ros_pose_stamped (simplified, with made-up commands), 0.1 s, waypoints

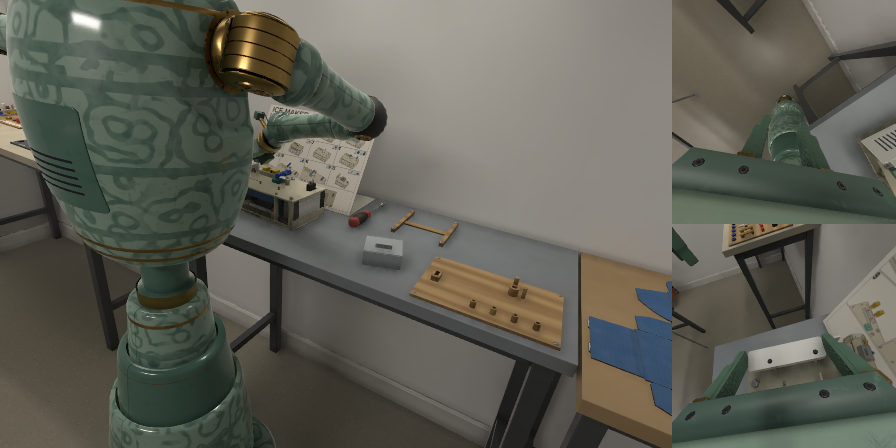R 404 138 985, 6 76 -65, 100 -7 0, 101. L 254 387 1023, 0 0 -100, 61 -79 0, 38. Base. Camera -461 -666 1332, 80 43 -42, 50 -86 7
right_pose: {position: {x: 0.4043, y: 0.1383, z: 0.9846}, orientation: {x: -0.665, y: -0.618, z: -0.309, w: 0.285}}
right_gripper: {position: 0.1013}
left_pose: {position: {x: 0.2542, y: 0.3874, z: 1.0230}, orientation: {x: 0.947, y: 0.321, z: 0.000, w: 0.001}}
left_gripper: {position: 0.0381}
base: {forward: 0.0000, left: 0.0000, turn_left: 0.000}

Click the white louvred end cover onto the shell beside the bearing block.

right_pose: {position: {x: 0.4032, y: 0.1348, z: 0.9729}, orientation: {x: -0.666, y: -0.614, z: -0.312, w: 0.287}}
right_gripper: {position: 0.0912}
left_pose: {position: {x: 0.2541, y: 0.3873, z: 1.0233}, orientation: {x: 0.947, y: 0.321, z: 0.000, w: 0.001}}
